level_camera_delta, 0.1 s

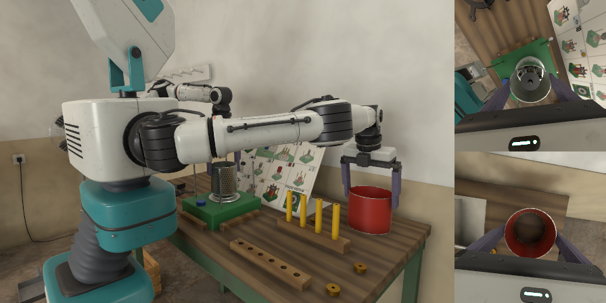R 432 305 782, 16 98 13, 64 0 -77, 128. L -21 239 923, 0 100 0, 91 0 42, 97. Base. Camera 398, -1 18 98, 100 3 0

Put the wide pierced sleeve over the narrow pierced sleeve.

R500500500 L500512500500500500490 B500500500
